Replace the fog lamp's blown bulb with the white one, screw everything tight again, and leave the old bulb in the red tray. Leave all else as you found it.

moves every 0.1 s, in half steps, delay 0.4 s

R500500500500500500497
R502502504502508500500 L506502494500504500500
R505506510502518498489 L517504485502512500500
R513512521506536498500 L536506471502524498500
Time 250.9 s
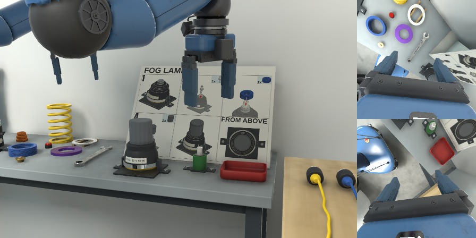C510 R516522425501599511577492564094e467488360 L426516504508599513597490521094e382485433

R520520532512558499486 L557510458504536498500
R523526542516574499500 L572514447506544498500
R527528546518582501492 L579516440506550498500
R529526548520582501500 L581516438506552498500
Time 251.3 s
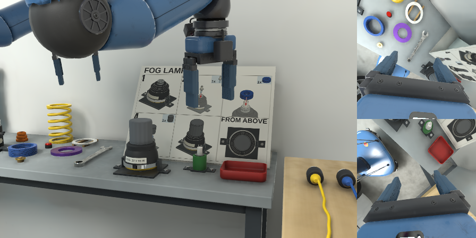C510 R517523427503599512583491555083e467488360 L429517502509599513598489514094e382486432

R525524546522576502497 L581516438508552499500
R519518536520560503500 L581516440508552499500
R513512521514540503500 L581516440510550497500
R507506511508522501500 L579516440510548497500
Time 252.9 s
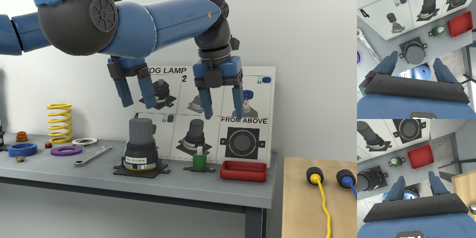C510 R526533443519595526591493459062e468487363 L475530467525596513565494424094e391486421

L502540500488500521500
L502556500484500529490
L502560500484500529500
L500558500491500519483
L498550498495500510500
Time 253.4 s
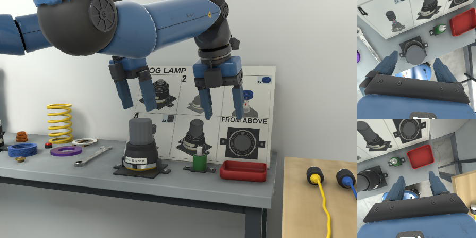C510 R526533443519595526591493459062e468487363 L475532467520597511565495424094e394485422

L498538498498500504460
L500520500500500500460
R500498500 L498508500500500498460
L500506500500500500490
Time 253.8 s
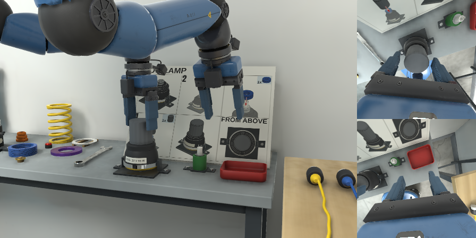C510 R526533443519595526591493459062e468487363 L476547467500600500566500425077e406479429

L500506500500500500490
L500504500500474500490
L498504500500432500500
L498504500500402500500
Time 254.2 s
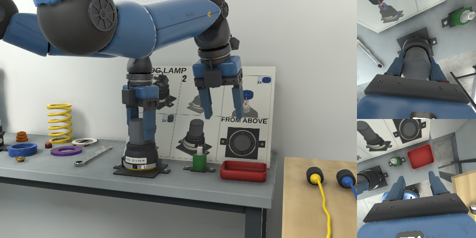C510 R526532443519595526591493459062e468487364 L476550467500600500566500425059e406478429

L500504500500394500500
L500502500500396500500
L500502500500396500500
L500502500500396500500
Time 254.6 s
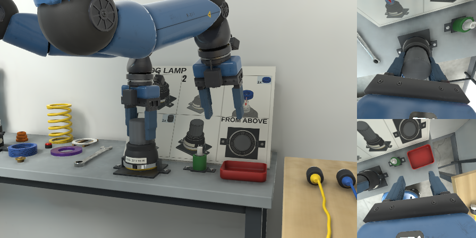C510 R526532443519595526591493459062e468487364 L476550467500600500581500441058e406478429

L500502500500396500500
L500502500500396500500
L500502500500396500500
L500502500500396500500
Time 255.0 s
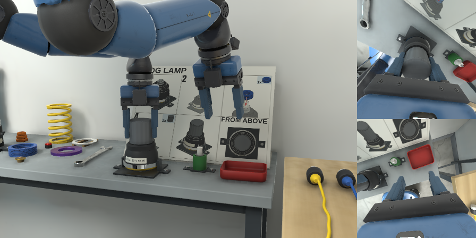C510 R526532443519595526591493459062e468487364 L476550467500600500599500516058e406478429

L502502500500396500500
L502502500500396500500
L502502500500396500500
L502502500500398500500
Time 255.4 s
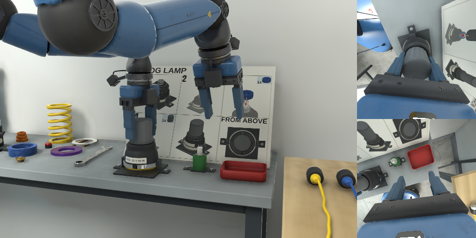C510 R526532443519595526591493459062e468487364 L475550467500600500559500581058e406478429

L502502500500398500500
L502502500500396500500
L502504502500396500500
L502502502500396500500
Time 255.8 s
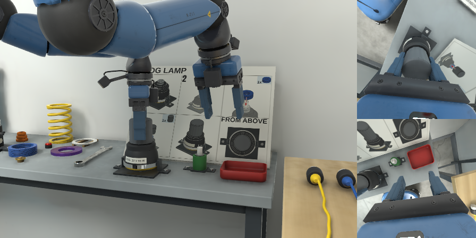C510 R526532443519595526591493459062e468487364 L475549467500600500485500599058e406479429

L500502502500396500500
L500502502500396500500
L500502502500396500500
L500502502500396500500
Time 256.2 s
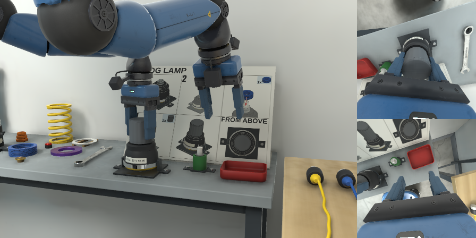C510 R526532443519595526591493459062e468487364 L476549466500600500420500560058e406479429

L500502502500396500500
L500502502500396500500
L500502502500398500500
L500502502500398500500
